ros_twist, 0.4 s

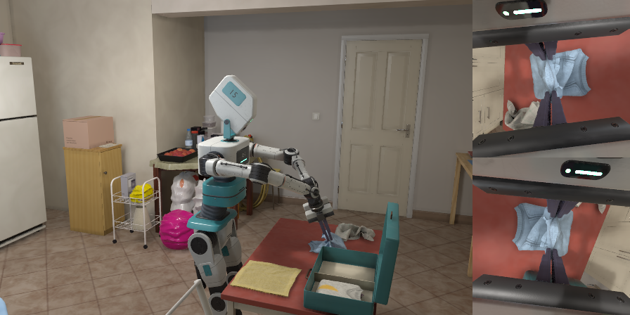R 633 -106 84, 35 17 -92, 89 24 38, 4. L 604 -8 83, 38 5 -92, -88 -30 -38, 4. Base. Camera 860 -2086 895, -33 92 -21, 94 34 0

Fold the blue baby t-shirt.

right_twist: {linear: {x: -0.053, y: -0.017, z: -0.069}, angular: {x: -0.02, y: 0.06, z: 0.00}}
right_gripper: {position: 0.007}
left_twist: {linear: {x: -0.052, y: -0.015, z: -0.070}, angular: {x: -0.03, y: 0.06, z: 0.00}}
left_gripper: {position: 0.002}
cmd_vel: {linear: {x: 0.000, y: 0.000}, angular: {z: 0.000}}
